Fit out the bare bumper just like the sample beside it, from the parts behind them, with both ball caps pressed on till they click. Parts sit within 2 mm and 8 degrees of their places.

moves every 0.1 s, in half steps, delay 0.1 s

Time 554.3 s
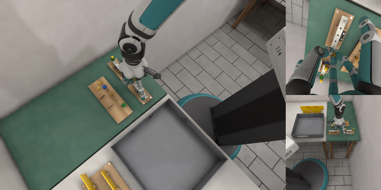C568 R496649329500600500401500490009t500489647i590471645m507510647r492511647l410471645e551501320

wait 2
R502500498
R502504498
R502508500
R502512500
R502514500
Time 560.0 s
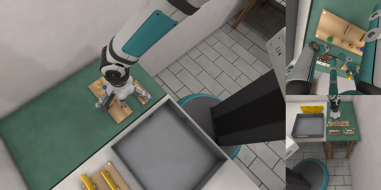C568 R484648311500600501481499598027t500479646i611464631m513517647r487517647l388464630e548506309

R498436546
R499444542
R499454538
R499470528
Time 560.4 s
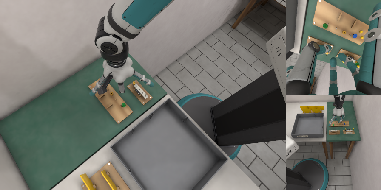C568 R484636320500600500481500598027t500479646i611464631m513517647r487517647l388464630e553498314

R499484518
R502494510
hold
hold
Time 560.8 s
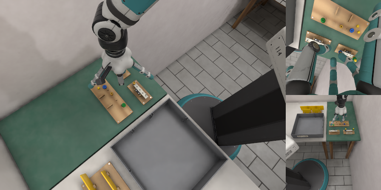C568 R483632325500600501481500598027t500479646i611464631m513517647r487517647l388464630e554496316

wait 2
R502504494
R502512486
R503526476
R503540468
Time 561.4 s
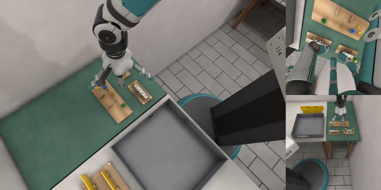C568 R483632324500600501481499598027t500479646i611464631m513517647r487517647l388464630e554497315

R505552460
R506556456
R506558456
R505558458
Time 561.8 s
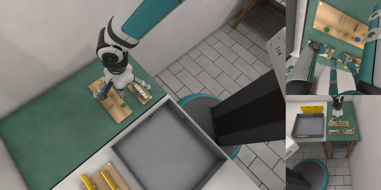C568 R484642316500600501482499598027t500479646i611464631m513517647r487517647l388464630e550503312

R505554460
R505548464
R505536474
R503522484
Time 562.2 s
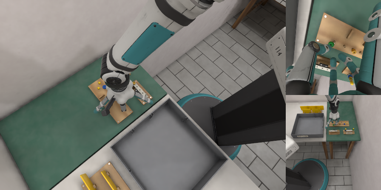C568 R484654307500600501481499598027t500479646i611464631m513517647r487517647l388464630e545511307

R502508492
R502500498
R502498502
hold
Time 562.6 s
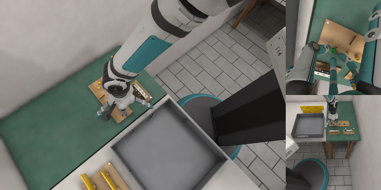C568 R485659304500600501481499598027t500479646i611464631m513517647r487517647l388464630e544513305

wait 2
R502498504
R504498504
R504498504
hold
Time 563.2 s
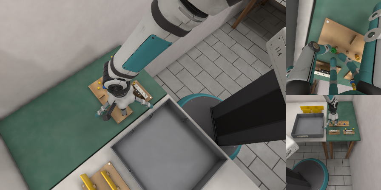C568 R485659304500600501481499598027t500479646i611464631m513517647r487517647l388464630e544513306

hold
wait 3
R504506504
R504514506
R504516506
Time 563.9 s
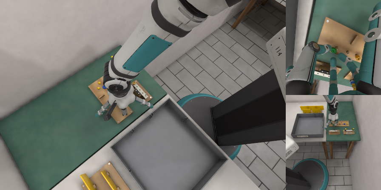C568 R485660305500600501481499598027t500479646i611464631m513517647r487517647l388464630e544513306

R502512504
hold
hold
hold
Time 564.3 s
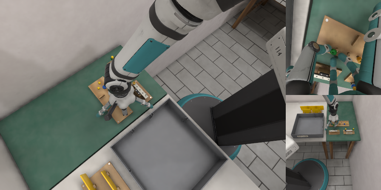C568 R485662305500600501481499598027t500479646i611464631m513517647r487517647l388464630e543515306

R502498500
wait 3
Rt500503500m498497500r503497500
Rt500505500m497496500r503495500
Rm497496500r503495500
Rt500505500m497495499r504495499
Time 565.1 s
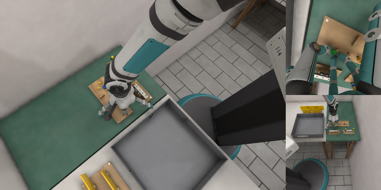C568 R485662305500600501481499598021t500481646i611464631m511515647r489515647l388464630e543515306

Rt500505500m497495499r504495499
Rt500499500m500499500r504495500
Rt500503499m498498499r501498499
Rt500507496i500500499m496494496r503496496l502501502
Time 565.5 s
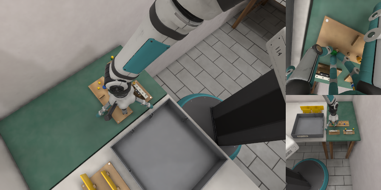C568 R485662305500600501481499598014t500484647i611464631m510513648r492511648l388464630e543515306

Rt500510495i496501503m495493496r503496496l506502505
Ri494502505m495493495
Ri495502504m495492495l506502505
Ri497501502m495491495l506502505
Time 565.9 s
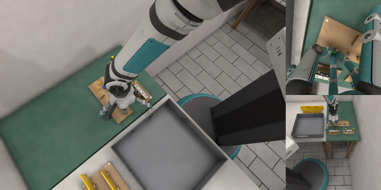C568 R485662305500600501481499598011t500486646i604466637m509513647r494508645l392465634e543515306

Rt500508496i499501501l506502505
Rl506502504
R502494502i501500499m495490495r503498499l506502504
R502484502t500509495m495490494l505501503
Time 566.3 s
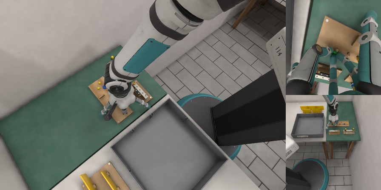C568 R485662305500600501481499598011t500486646i600468640m509513647r494508645l399468639e543515306

R504470508498504500500m495489494l505501503
R509458516498512500500i497501502r503498498l504501502
R515450531500522500500i496501503
R520450547500530500500l503501501
